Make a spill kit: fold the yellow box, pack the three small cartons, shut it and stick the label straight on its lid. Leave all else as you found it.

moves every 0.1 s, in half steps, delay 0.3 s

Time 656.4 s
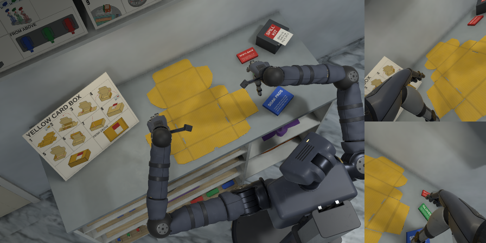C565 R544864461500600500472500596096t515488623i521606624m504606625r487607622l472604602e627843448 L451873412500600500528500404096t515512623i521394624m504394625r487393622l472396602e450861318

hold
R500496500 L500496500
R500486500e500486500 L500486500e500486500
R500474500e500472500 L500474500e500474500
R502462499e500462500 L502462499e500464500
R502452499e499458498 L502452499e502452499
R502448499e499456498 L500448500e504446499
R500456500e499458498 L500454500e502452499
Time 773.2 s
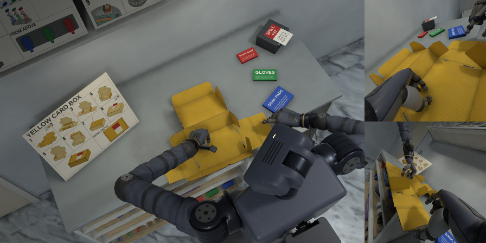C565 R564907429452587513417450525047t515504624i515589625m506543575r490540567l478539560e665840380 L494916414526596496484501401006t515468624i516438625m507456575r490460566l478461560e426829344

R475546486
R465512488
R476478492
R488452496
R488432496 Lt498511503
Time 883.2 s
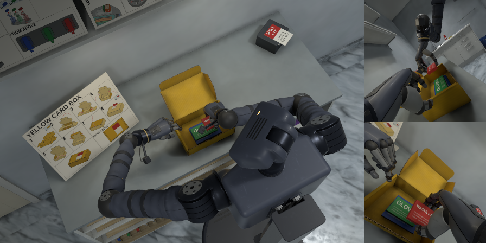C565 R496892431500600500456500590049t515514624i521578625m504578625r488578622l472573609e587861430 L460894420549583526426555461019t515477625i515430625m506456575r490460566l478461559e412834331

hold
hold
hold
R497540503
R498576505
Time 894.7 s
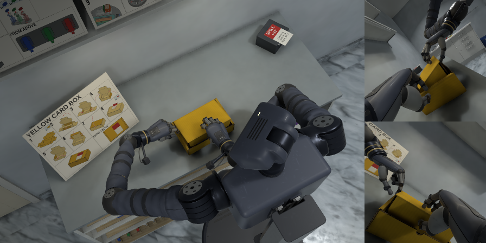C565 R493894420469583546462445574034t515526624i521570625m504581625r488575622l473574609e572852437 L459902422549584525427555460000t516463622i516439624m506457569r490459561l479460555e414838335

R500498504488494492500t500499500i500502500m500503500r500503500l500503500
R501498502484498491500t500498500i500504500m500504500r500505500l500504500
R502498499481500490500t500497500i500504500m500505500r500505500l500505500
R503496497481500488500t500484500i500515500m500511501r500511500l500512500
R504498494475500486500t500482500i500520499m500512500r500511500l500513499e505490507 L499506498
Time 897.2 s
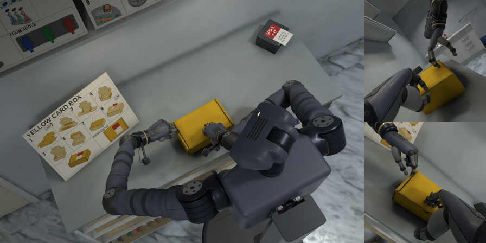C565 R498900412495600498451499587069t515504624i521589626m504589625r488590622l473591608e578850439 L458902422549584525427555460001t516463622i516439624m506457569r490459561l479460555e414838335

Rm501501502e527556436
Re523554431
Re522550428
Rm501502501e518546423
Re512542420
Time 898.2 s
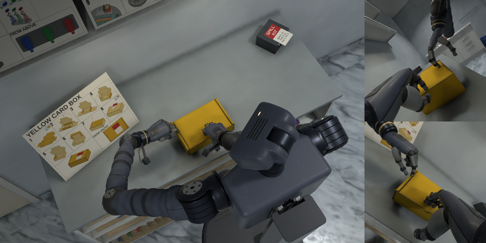C565 R498899411495600498451499587070t515504624i521589626m504589626r488590622l473591608e589877405 L459902422549584525427555460000t516463622i516439624m506457569r490459561l479460555e414838335

R530434534507496506500t500510500i500488500m500494500r500489500l500497500 L508470510486496525500t500510501i499491501m500500505r500501503l500501503
R550454552510496509500t500509500i500494500m500494500r500495500l500496500e552492519 L512480515483500528500m500500502r500500502
R562474566512494510500t500503500i500495500m500495500r500496500 L512484515482500531500m500500501r500500501
R568484572515494511500m500499500 L512484515482500531500
R568486572516494513500t500504499i500495499m500498499 L512484515481500529500
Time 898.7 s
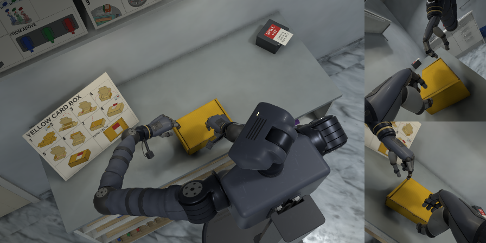C565 R502885416492600501449495586038t515520625i521573626m504574626r488572622l472575610e588877404 L459894423534592519422539451016t515475624i515431625m506457574r490460565l479461559e410829333

R566488571516494513500t500502500i500499500 L511484513481502529500
R566488571516494513500t500503499i500498499m500498499 L509486512483502528500
R566488571516494513500t500499500i500501500m500499500e612432513 L505490509488500519500
R566488571515494511500
R566488571515494511500
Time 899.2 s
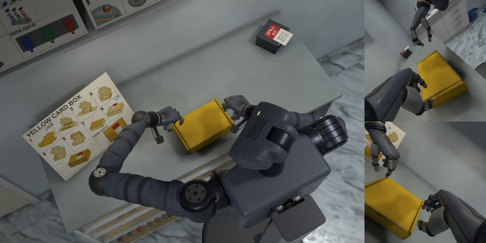C565 R520881437480597514446478581029t515525624i521568625m504570625r488570622l472572610e616869409 L461890426507600502415507448018t515476624i515430626m506457574r490460566l478461559e409815346

R566488571516494513500
R566488571516494513500
R566488573516494513500
R566488573516494513500
R566488571516494513500
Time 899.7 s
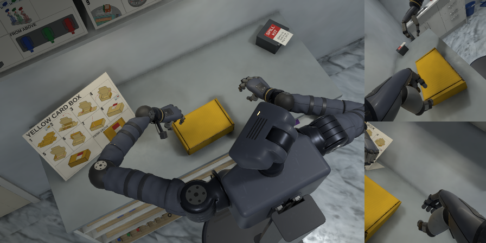C565 R537877457468591526445460573030t515524624i521569625m504569625r488570622l472572610e644849411 L461890427501600498415500447018t515476624i515430626m506457574r490460566l478461559e409811351

R564488572516494513500
R564488572515494511500
R566490571515494511500
R566490573516494513500
R566490573516494513500
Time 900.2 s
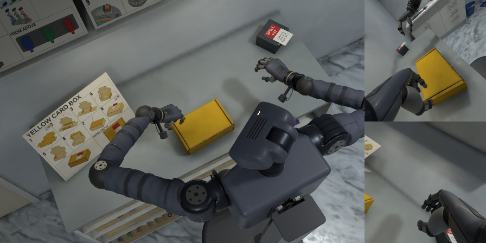C565 R555873477456582536447444563030t515524624i521569625m504569625r488570622l472572610e657832406 L461890427501600498415500447018t515476624i515430626m506457574r490460566l478461559e409811351

R565488574516494513500
R564488572516494513500
R564488572515494511500e478530515
R564490572515494511500e471532524
R565490574516494513500
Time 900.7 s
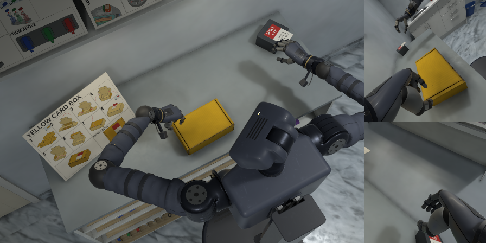C565 R572870498444570544451429551030t515524624i521569625m504569625r488570622l472572610e657834403 L461890427501600498415500447018t515476624i515430626m506457574r490460566l478461559e409811351

R565490574516494513500
R565490574515494511500
R560490567514496510500
R553492559512496510500
R544494548509496507500
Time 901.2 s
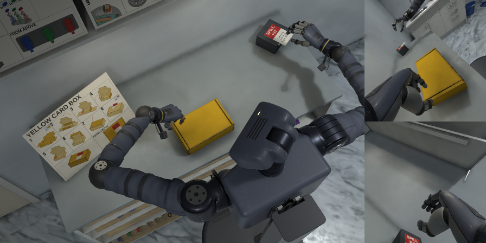C565 R590866518434556549457417536030t515524624i521569625m504569625r488570622l472572610e649842411 L461889427501600498415500447018t515476624i515430626m506457574r490460566l478461559e409811351

R524496525
R507498508
R502500499500502500500
R501498497
hold
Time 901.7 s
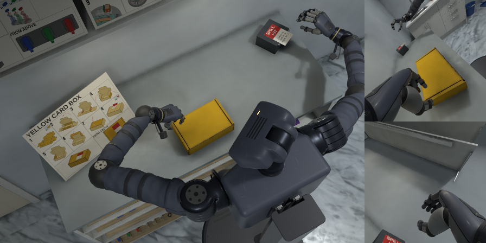C565 R600864530428548551461412528030t515524624i521569625m504569625r488570622l472572610e635842427 L461890427501600498415500447018t515476624i515430626m506457574r490460566l478461559e409811351

R501500502500500500500
hold
hold
hold
hold
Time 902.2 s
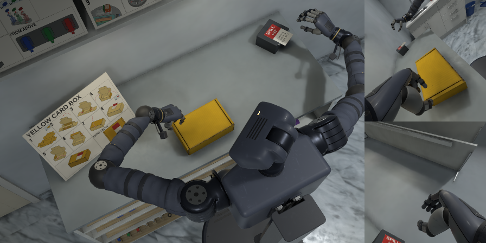C565 R600864530429547552462412528030t515524624i521569625m504569625r488570622l472572610e635842427 L461890427501600498415500447018t515476624i515430626m506457574r490460566l478461559e409811351

R499498498 L498500501
hold
hold
hold
R500502500 L500498500
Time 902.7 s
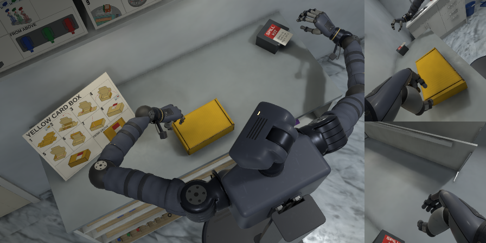C565 R600864530429547552462412528030t515524624i521569625m504569625r488570622l472572610e635842427 L461890427501600498415500447018t515476624i515430626m506457574r490460566l478461559e409811351

R500506500
R499512498e500514500 Le497502499
R499516498e502522499 Le497508497
R500522500e502524499 L499498498e496512495
R501524502e501526502 Le496512495
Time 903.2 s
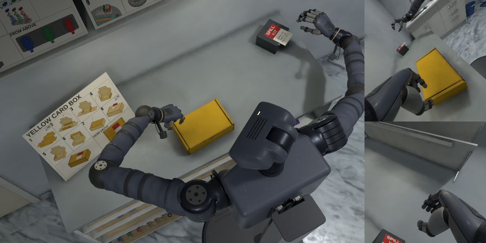C565 R600865530429547552462412528030t515524624i521569625m504569625r488570622l472572610e635842427 L461889427501600498415500448018t515476624i515430626m506457574r490460566l478461559e409811351

R500530500e500532500 Le496516495
R500534500e500536500 Le496518495
R500538500e500538500 Le498520494
R500540500e500540500 Le498522494
R500540500e500540500 Le498522494
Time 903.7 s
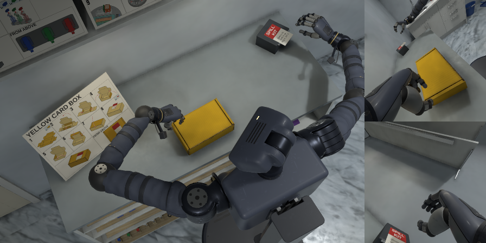C565 R600872530429547552462412528030t515524624i521569625m504569625r488570622l472572610e635850427 L461889427501600498415500447018t515476624i515430626m506457574r490460566l478461559e409814349

R500542500e500540500 Le498522494
R500542500e500542500 Le498524494
R500542500e500544500 Le498526494
R499540498e502544499 Le498526494
R499538498e502540499 L500500500e499524496
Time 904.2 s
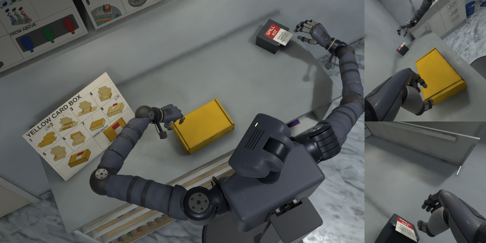C565 R600884530429547552462412528030t515524624i521569625m504569625r488570622l472572610e635860427 L461889427501600498415500447018t515476624i515430626m506457574r490460566l478461559e408820348

R500536500e502538499 Le499522496
R500532500e500534500 L500500500e499522496
R500528500e500530500 Le499520498
R500526500e500524500 Le499514498
R500522500e500520500 L500502500e499512498
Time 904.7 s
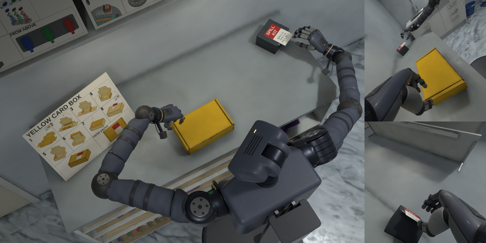C565 R600894530429547552462412528030t515524624i521569625m504569625r488570622l472572610e635872427 L461889427501600498415500448018t515476624i515430626m506457574r490460566l478461559e407827346

R500514500e500516500 Le500510500
R500508500e500510500
hold
hold
hold
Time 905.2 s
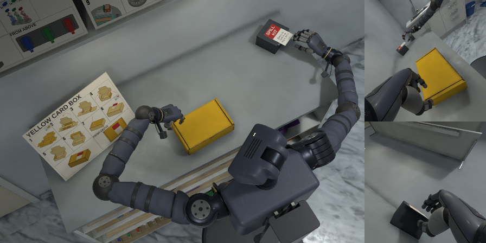C565 R600900530429547552462412528030t515524624i521569625m504569625r488570622l472572610e635878427 L461890427501600498415500447018t515476624i515430626m506457574r490460566l478461559e407831346

hold
R481502512
R464504522
R455506528499500498500
R458504525
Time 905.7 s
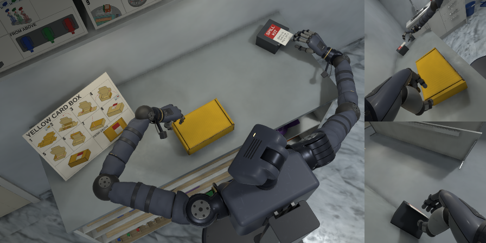C565 R600900530429547552462412528030t515524624i521569625m504569625r488570622l472572610e635879427 L461889427501600498415500447018t515476624i515430626m506457574r490460566l478461559e407831346

R475500514499502498500
R493500505
hold
hold
hold
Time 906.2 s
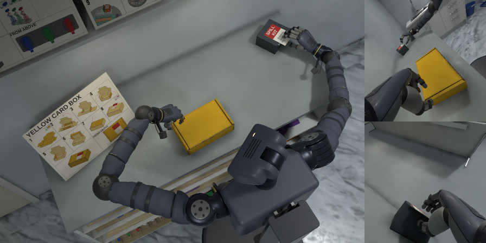C565 R590901536430548552461413529030t515524624i521569625m504569625r488570622l472572610e628879432 L461890427501600498415500447018t515476624i515430626m506457574r490460566l478461559e407831346

hold
Rt500504500i500495500m500496500r500495500l500495500
hold
Rt500504500i500495500m500496500r500495500l500495500
Rt500504500i500495500m500496500r500495500l500494500
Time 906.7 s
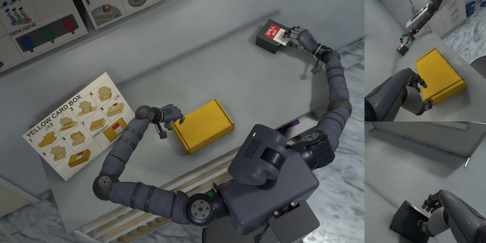C565 R591901536430548552461413529030t515524624i521569625m504569625r488570622l472572610e628879432 L461890427501600498415500447018t515476624i515430626m506457574r490460566l478461559e407831346

Ri500495500m500496500r499495500l500494500
Rt500503500i500495500m500495500r500495500l500494500
Rt500503500i500495500m500495500r500494500l500494500
Rt500504500i500495500m500495500r500494500l500494500
Rt500504500i500494500m500495500r500494500l500494500
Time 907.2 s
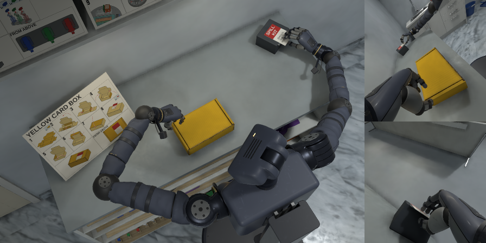C565 R591901536430548552461413529016t515530624i521560625m504562625r487561622l472562610e628879432 L461890427501600498415500447018t515476624i515430626m506457574r490460566l478461559e407831346

Rt500504500i500499499m500495500r500494500l500495499
Rt500504500m500495500
Rt500504500i499501499m500500499r500499499l500499500
Rt500504500m500501499
Rt499500500m500498499r500498499l500499500
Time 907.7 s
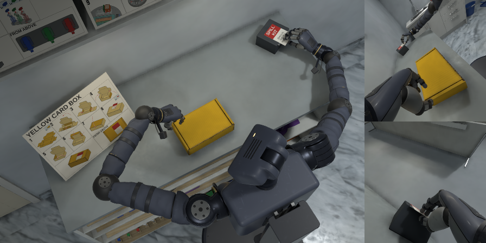C565 R591900536430548552461412529005t515536624i522556626m504555626r487553622l472553609e628879432 L461890427501600498415500447018t515476624i515430626m506457574r490460566l478461559e407831346

Rt500504498i500498499m500495499r500498499
Rt501509496i500495498m500494498
Rt501513495i500494498m500494498r501497499
R500504500t501511496m501493497
Rr501497499
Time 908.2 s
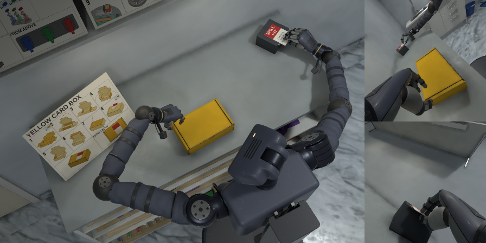C565 R591900536430548552461412528002t515539624i521555624m504555626r487553622l472552609e628879432 L461890427501600498415500447018t515476624i515430626m506457574r490460566l478461559e407831346

Rt501509497
hold
hold
hold
hold
